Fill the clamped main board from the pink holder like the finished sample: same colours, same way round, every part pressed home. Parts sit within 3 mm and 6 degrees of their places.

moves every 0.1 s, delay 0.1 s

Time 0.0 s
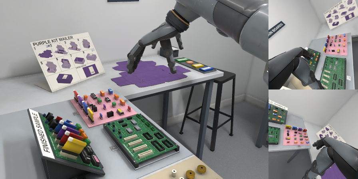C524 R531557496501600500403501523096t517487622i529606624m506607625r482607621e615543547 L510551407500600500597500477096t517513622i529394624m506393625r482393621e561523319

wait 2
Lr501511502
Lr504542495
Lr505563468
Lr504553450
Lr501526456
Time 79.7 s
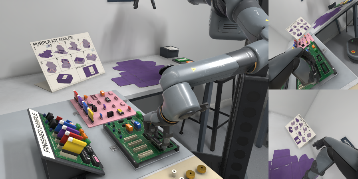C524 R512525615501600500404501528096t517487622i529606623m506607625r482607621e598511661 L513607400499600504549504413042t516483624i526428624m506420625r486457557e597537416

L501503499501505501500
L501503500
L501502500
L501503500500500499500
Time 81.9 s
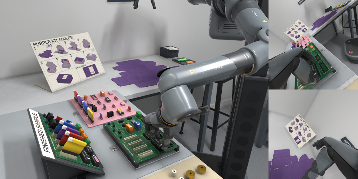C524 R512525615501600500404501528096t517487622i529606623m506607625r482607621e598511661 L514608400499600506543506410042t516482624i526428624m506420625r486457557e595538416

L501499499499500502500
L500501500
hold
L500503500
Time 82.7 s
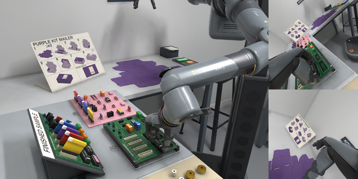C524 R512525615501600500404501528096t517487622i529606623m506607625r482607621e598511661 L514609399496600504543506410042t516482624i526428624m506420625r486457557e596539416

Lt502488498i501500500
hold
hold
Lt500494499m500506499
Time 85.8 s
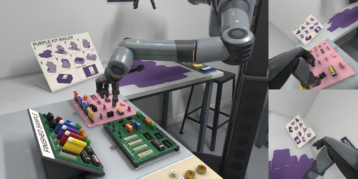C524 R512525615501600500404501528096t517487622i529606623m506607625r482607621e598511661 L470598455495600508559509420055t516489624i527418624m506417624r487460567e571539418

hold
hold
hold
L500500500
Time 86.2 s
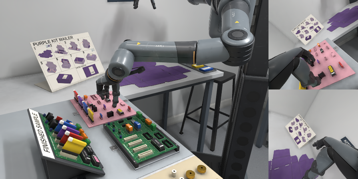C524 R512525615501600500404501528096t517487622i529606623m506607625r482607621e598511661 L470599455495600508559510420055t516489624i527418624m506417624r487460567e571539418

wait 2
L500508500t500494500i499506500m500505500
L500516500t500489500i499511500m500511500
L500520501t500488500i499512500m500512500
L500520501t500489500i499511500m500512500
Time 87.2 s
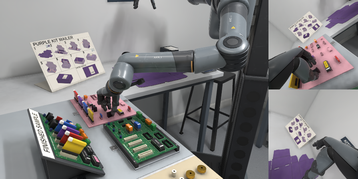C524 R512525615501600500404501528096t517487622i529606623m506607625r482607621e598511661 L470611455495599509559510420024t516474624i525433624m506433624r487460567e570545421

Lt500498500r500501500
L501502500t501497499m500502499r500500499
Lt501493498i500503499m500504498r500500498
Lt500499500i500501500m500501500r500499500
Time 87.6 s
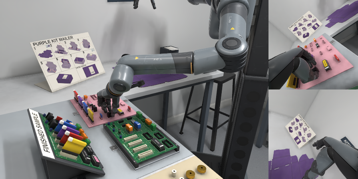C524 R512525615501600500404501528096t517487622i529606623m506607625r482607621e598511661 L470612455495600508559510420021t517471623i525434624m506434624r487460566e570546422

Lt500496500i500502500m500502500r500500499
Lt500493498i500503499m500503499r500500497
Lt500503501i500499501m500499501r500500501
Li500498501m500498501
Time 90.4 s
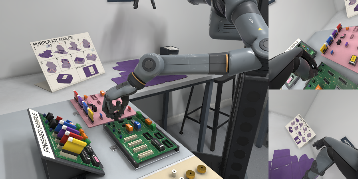C524 R512525615501600500404501528096t517487622i529606623m506607625r482607621e598511661 L478599425491600501599509514007t517465624i525442625m506442624r487458557e596545420

L505507481500478500500
L502508489500487500500
L501508496500494500500t502488497i499507498m500504498r500499500
L500506499t502490497i499506498
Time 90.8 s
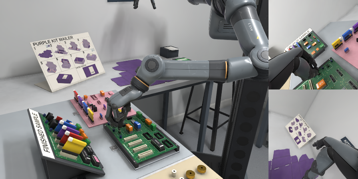C524 R512525615501600500404501528096t517487622i529606623m506607625r482607621e598511661 L480601417491600499591509541007t517465624i525442625m506442624r486458556e598554426

L500504500
L500502500
Lm500503499
hold
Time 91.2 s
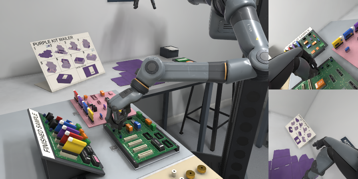C524 R512525615501600500404501528096t517487622i529606623m506607625r482607621e598511661 L480603417491600499590509542008t517466624i525441625m506442624r486457556e598555427

hold
L501501501500497501500
L503501501501494502500
L502502501501495501500
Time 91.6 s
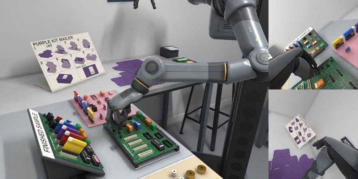C524 R512525615501600500404501528096t517487622i529606623m506607625r482607621e598511661 L481603417490599499589509544008t517466624i525441625m506442624r486457556e598556427

L501502500
L500502500
L500503500
L500503500
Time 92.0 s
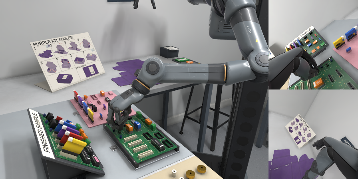C524 R512525615501600500404501528096t517487622i529606623m506607625r482607621e598511661 L481604417489599500588510547008t517465624i525441625m506442624r486457556e599557429

L501503500
L501504499t501489497i499508498m500505498
L500505499t501487496i499509497
Lt502487496m500506497
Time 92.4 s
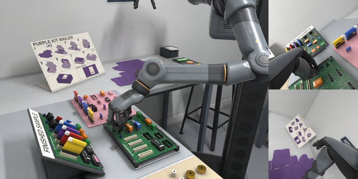C524 R512525615501600500404501528096t517487622i529606623m506607625r482607621e598511661 L481605417489599499588510547007t517465624i525441625m506442624r486457556e599558429

hold
hold
Lm500505498
hold
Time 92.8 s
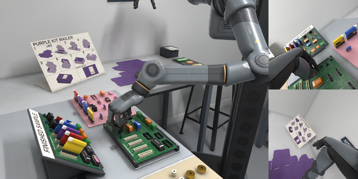C524 R512525615501600500404501528096t517487622i529606623m506607625r482607621e598511661 L481605417489599499588510547007t517465624i524442625m506442624r486457556e599558429

L500501501
L500502501
L500504500
L500504500
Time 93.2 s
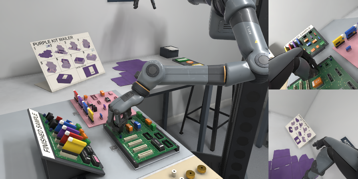C524 R512525615501600500404501528096t517487622i529606623m506607625r482607621e598511661 L481606417489599499588510547007t517465624i524442625m506442624r486457556e599558429

L500504501
L500503501
hold
hold
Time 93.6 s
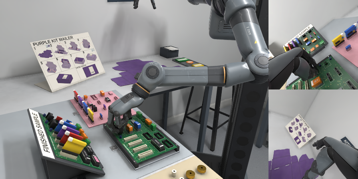C524 R512525615501600500404501528096t517487622i529606623m506607625r482607621e598511661 L481607417489599500588510547007t516465624i525442625m506442624r486457556e598558430

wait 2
Lt502493498i500504499m500503499
Lt501500500i500501500m500501500
Lt500501500i500499500m500499500
Lt500502500i500499500m500498500
Lt500502500i500498500m500498500
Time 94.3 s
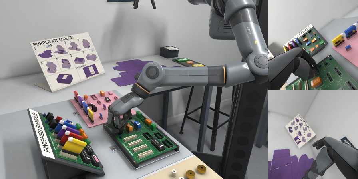C524 R512525615501600500404501528096t517487622i529606623m506607625r482607621e598511661 L481607417489599500588510547010t516467624i525441625m506441625r486457556e598559430

Lt500503500i500497500m500497500
hold
Li500497500m500499500r500501501
Lt501500500i500499500r500501505
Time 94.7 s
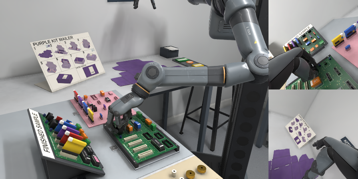C524 R512525615501600500404501528096t517487622i529606623m506607625r482607621e598511661 L481607418489599500588510547015t516469624i525438625m506438625r486457556e598559430

Li500500499r500503506
L501496499r500502507
L500488499r500501505
L500482508r500500504
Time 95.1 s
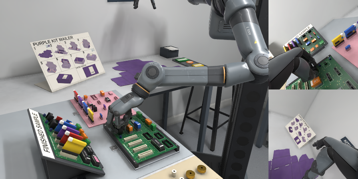C524 R512525615501600500404501528096t517487622i529606623m506607625r482607621e598511661 L481607417489599500588510547016t517470624i525437625m506438625r487459561e599558430

L499481523
L499486539499500500500e496504504
L498493552499499500500r500500501e491510508
L497500559499499500500
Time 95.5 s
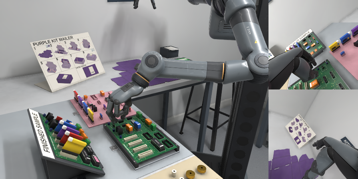C524 R512525615501600500404501528096t517487622i529606623m506607625r482607621e598511661 L481600424489599499588510547016t517470624i525437624m506438625r487460566e598558430

L497505561499499499500
L498508555
L499512546
L499514533500500500500e491509512
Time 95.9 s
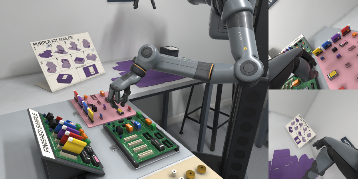C524 R512525615501600500404501528096t517487622i529606623m506607625r482607621e598511661 L480601451490599497587510549016t517470624i525437624m506438625r487460567e592566437

L500513518
L501510506
L501508501
L501505499
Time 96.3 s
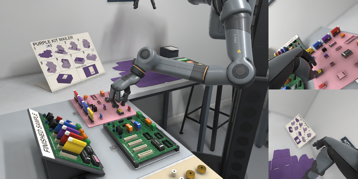C524 R512525615501600500404501528096t517487622i529606623m506607625r482607621e598511661 L480607460490599497587510549016t517470624i525437624m506438625r487460567e590569440

hold
L500501500
L500501500
hold
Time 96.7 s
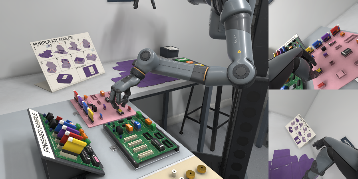C524 R512525615501600500404501528096t517487622i529606623m506607625r482607621e598511661 L480608460490599497587510549016t517470624i525437624m506438625r487460567e591569441

hold
L500506501t500502500i500498500m500497500
L500512501
L500513501m500498500
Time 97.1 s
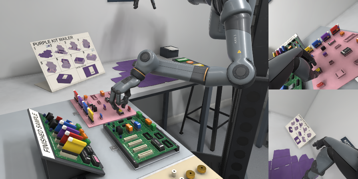C524 R512525615501600500404501528096t517487622i529606623m506607625r482607621e598511661 L480610460490599497587510549018t517470624i525436624m506436625r487460567e591569441

L500510500
L500506500
L501504500
hold
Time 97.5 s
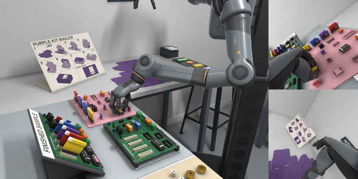C524 R512525615501600500404501528096t517487622i529606623m506607625r482607621e598511661 L480614460490599497587510549020t517471624i525435624m506435625r487460567e591570442

hold
L500502499500500499500
hold
hold
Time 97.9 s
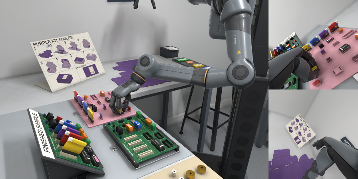C524 R512525615501600500404501528096t517487622i529606623m506607625r482607621e598511661 L480614460491600497587509549019t517471624i525435624m506435625r487460567e591570442

Lt500497500i500502500m500503500
Lt500495500i500504500m500505500
Li500504500m500505500
Lt500495500i500504500m500503500
Lt500497499i500501500m500502499
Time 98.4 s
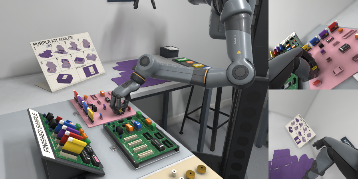C524 R512525615501600500404501528096t517487622i529606623m506607625r482607621e598511661 L480614460491600497587509549015t517469624i525437625m506438625r487460567e591570442

Lt501492498i500503499m500504498r500500498
Lt501488496i500505498m500506497r500500497
Lt501486496i500506498m500507497
L500500500r500500497
L500492500r500500497
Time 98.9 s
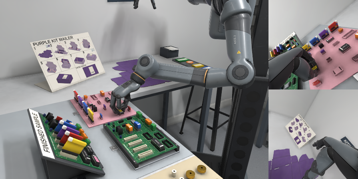C524 R512525615501600500404501528096t517487622i529606623m506607625r482607621e598511661 L480614460491600497587509549012t517467623i525439624m506439624r487460564e591570442

L501482497
L507474484i500506498r500500497
L516472469e520483480
L524477455501500500500
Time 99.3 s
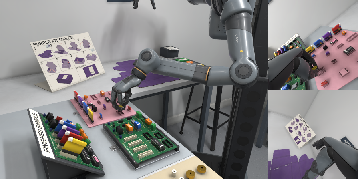C524 R511526615501600500404501528096t517487622i529606623m506607625r482607621e598511661 L482606456491600497587509549011t517467624i525439624m506439624r487460561e592568440

L530486445r500499497
L532494441
L532499441500501500500
L531504444
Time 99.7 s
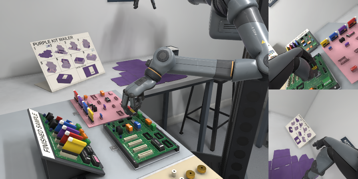C524 R512525615501600500404501528096t517487622i529606623m506607625r482607621e598511661 L495601433491600498587509548011t517467624i525439624m506439624r487459557e608558432

L528508449500500499500r500499499
L520511463
L511512479
L504511492
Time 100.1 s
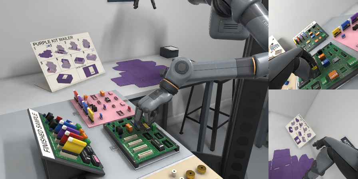C524 R512525615501600500404501528096t517487622i529606623m506607625r482607621e598511661 L505604414491600499588508547011t517467624i525439624m506439624r486458556e620549430

L500508499
L499504501
L500502501500501501500
L500501500
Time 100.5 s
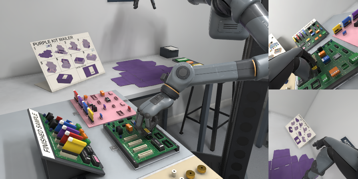C524 R512525615501600500404501528096t517487622i529606623m506607625r482607621e598511661 L505607414491600499588508547011t517467624i525439624m506439624r486458556e621550431

L500501500500500500500
L500500500
hold
hold
L501501501499499500500
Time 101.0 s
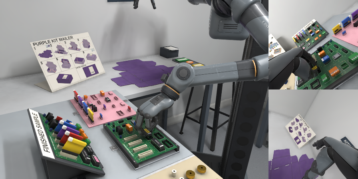C524 R512525615501600500404501528096t517487622i529606623m506607625r482607621e598511661 L505607414491600499588508547011t517467624i525439624m506439624r486458556e621550431

L501501501499498500500
L501502501
L500502501
L500502500
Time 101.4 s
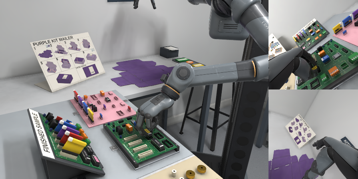C524 R512525615501600500404501528096t517487622i529606623m506607625r482607621e598511661 L505608414491600498587509548011t517467624i525439624m506439624r486458556e621551432

L500502500
L500503500
L500503500
hold
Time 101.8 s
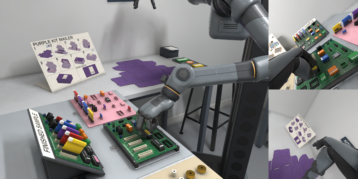C524 R512525615501600500404501528096t517487622i529606623m506607625r482607621e598511661 L505609414491600498587509548011t517467624i525439624m506439624r486458556e621552433

hold
hold
Lt501493498i500503499m500503499
Lt501500500i500501500m500501500
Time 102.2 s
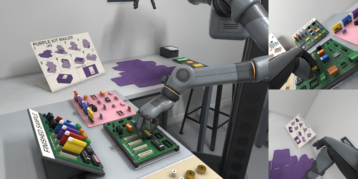C524 R512525615501600500404501528096t517487622i529606623m506607625r482607621e598511661 L505609414491600498587509548011t516467624i525439624m506439624r486458556e621552433

Lt500501500i500499500m500499500
Lt500502500i500498500m500498500
Lt500502500i500498500m500498500
Lt500502500i500497500m500497500
Li500498500
L500500500t500502500i500499500r500501504
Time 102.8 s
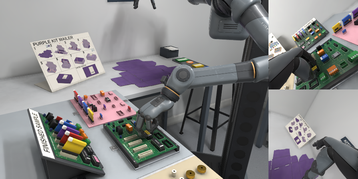C524 R512525615501600500404501528096t517487622i529606623m506607625r482607621e598511661 L505609414491600498587509548017t517470624i525436625m506436625r486458556e621552433

L500496501r500502506
L498487501r500502507
L490480506r500501506e492495491
L476478516r500500504e479501489
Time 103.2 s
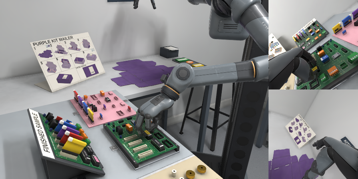C524 R512525615501600500404501528096t517487622i529606623m506607625r482607621e598511661 L505608414491600498587509548020t516472624i525435624m506435625r487459561e621551432

L463480526r500500503e466509491
L455485533e455514494
L451489536e448516498
L449492537e445516502
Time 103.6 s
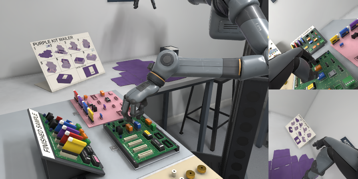C524 R512525615501600500404501528096t517487622i529606623m506607625r482607621e598511661 L491599424491600498587509548021t516472624i525435624m506434625r487460566e608554428

L450494537e444514506
L451496537e444512511
L450497537499500501500e444510516
L450499537e446508520
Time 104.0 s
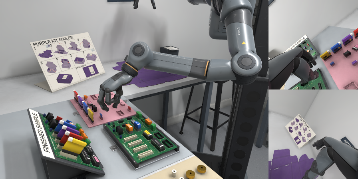C524 R512525615501600500404501528096t517487622i529606623m506607625r482607621e598511661 L470596439491600498587509549021t517472624i525435624m506434625r487460567e583560430

L452500536e449505523
L457501533
L467502526
L480504517
